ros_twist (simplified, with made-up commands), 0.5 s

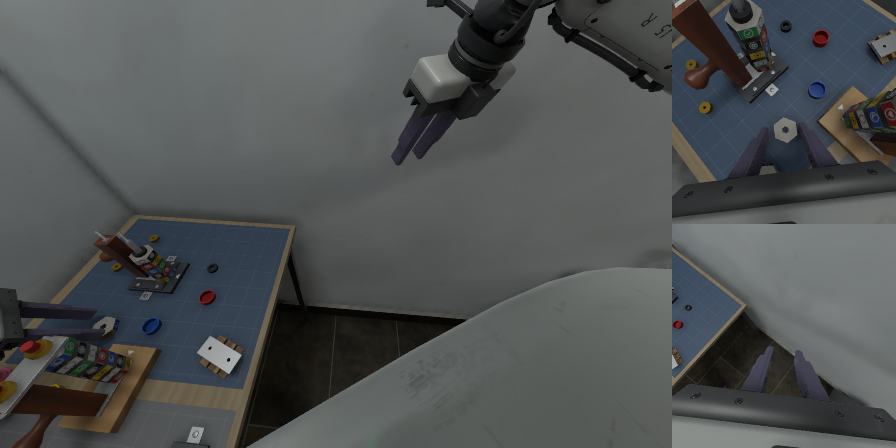R 428 -320 1135, 37 0 -93, 0 -100 0, 39. L 524 389 841, 15 -35 -93, -92 -40 0, 56. Base. Head -25 48. Camera 141 -33 1359, 61 -28 -74, -42 -91 0

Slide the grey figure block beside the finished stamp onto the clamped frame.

right_twist: {linear: {x: 0.000, y: 0.000, z: 0.000}, angular: {x: 0.00, y: 0.00, z: 0.00}}
right_gripper: {position: 0.039}
left_twist: {linear: {x: -0.002, y: -0.004, z: -0.023}, angular: {x: 0.00, y: 0.00, z: 0.00}}
left_gripper: {position: 0.056}
cmd_vel: {linear: {x: 0.000, y: 0.000}, angular: {z: 0.000}}
head: {pan: 0.00, tilt: 0.00}
